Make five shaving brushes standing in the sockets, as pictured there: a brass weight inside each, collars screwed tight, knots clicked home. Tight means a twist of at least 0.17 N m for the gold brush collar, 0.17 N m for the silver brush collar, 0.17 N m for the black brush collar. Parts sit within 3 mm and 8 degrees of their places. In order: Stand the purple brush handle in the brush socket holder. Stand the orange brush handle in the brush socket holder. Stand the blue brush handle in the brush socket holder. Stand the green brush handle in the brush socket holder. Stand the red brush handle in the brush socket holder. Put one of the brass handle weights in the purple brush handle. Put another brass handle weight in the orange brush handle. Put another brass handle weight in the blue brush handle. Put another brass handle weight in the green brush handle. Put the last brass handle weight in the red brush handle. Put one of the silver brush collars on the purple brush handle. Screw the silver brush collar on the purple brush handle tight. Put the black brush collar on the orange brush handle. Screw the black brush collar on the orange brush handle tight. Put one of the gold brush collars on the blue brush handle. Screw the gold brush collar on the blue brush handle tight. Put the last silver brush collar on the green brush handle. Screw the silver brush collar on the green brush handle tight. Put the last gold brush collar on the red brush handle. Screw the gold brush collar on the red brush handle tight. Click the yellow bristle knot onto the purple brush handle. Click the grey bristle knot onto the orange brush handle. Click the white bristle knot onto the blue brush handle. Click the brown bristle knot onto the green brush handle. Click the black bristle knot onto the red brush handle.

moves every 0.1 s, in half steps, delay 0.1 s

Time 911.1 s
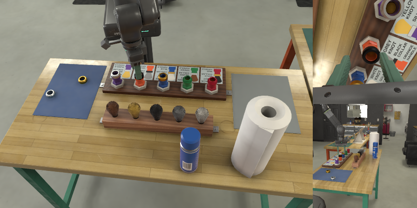C550 R464680435501600500464500593050e469540480

R399506502500462500500
R399508502501462502500
R399512502500462503500
R399516502498464501500
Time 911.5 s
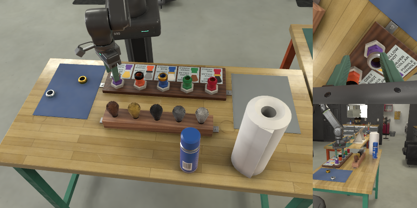C550 R441681435501600500438500579050e456542476

R399518502500464500500
R399518502501462502500
R402518502500462503500
R402520502498462501500
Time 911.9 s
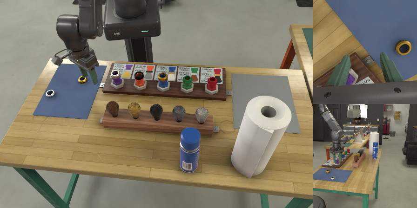C550 R421685435501600500421500561050e445546473

R401520500498462501500
R401518500498464501500
R402518502501464502500
R403520503501464502500
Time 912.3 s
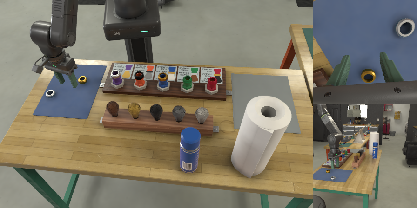C550 R396690434501600500406501533050e427553469

R416516503498468501500
R437510503498476501500
R464506501500486503500
R487502500500494503500
